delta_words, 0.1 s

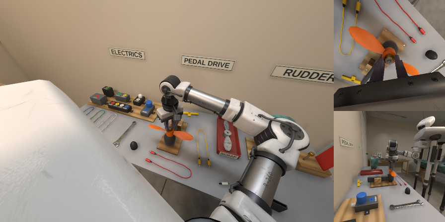R 15 445 407, 1 100 -1, -87 1 -49, 26. Base. Camera 600, 0 64 76, 100 0 0

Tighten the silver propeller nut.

R up 1 ccw 1 close 14 B500500500
